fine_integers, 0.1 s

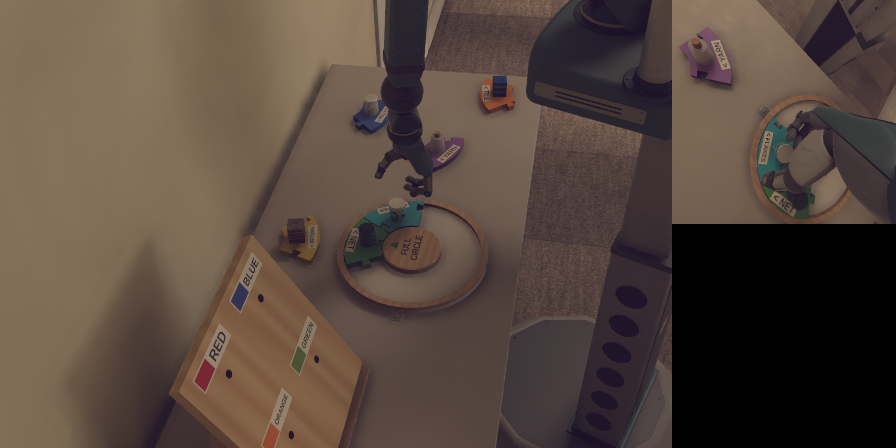R 374 234 982, 55 18 -81, -77 -27 -58, 40, tips 15 15 124, 23 68 96, 5 71 100. Base. Camera -274 1238 2039, 45 -56 -70, -83 -55 -9
37441,23360,98234,-21219,15026,-4931,4015,1502,1451,12448,2253,6823,9578,453,7108,10039,0,0,0

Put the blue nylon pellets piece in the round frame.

40852,19229,98608,-20020,16887,-5574,4032,1485,1456,12451,2252,6830,9573,453,7054,10034,-5,0,-5
